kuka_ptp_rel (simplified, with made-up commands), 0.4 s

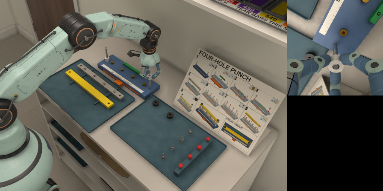R joints 6 57 59 0 59 -7, 655 -73 121, 1 -1 -100, 100 2 1, 17, tips 0 -16 146, 15 8 146, -15 9 146. Torso joints 319. Base. Camera -131 -816 1125, 49 48 -73, 70 -71 0

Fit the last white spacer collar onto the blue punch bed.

PTP_REL {A1 -0.01, A2 1.30, A3 -0.17, A4 0.00, A5 -1.12, A6 0.00}
GRIP(2.5)
SET_index({index_x -0.6, index_y 1.3, index_z 0.0})
